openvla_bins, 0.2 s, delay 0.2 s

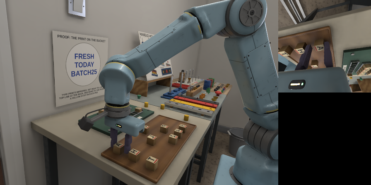R -66 142 475, -8 96 26, -85 -20 49, 35. Camera 291, 8 -96 -25

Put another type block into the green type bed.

128 128 128 128 128 128 72
